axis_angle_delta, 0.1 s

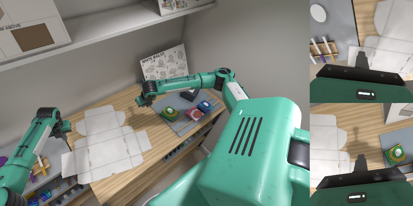R 633 -157 1000, 30 -3 -95, -3 -100 2, 0. L 703 294 948, -1 -1 -100, -26 -96 1, 0. Base. Camera 112 206 1799, 48 -42 -77, -58 -81 8

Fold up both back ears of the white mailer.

right position: -1.9 4.7 -0.2; rotation: 0.17 0.77 -0.61 15.5
left position: 0.0 0.0 0.0; gripper: 0.1
base: 0.0 0.0 0.0
